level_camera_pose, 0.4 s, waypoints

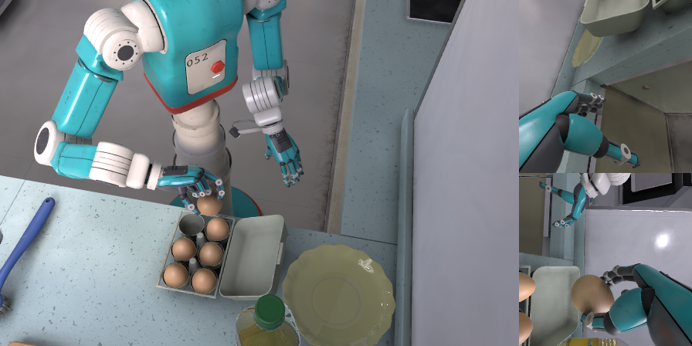R -72 684 410, 56 71 -42, 82 -41 41, 34, tips 9 6 82, 16 51 82, 4 49 82, -7 27 39, -14 27 35. L 51 801 556, 0 100 1, -56 0 83, 63, tips 10 8 81, 14 -69 82, 3 -70 83, -8 -70 80, -19 -69 68. Camera 1626, 1 83 56, 100 -2 0
R482671353556571458582459541034t500500500i500500500m500500500r500500500l500500500 L513700389500600501444500583063t500500500i500500500m500500500r500500500l500500500

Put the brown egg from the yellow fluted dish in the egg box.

R476677355566559453571473565019t501509500i499496500m500497500
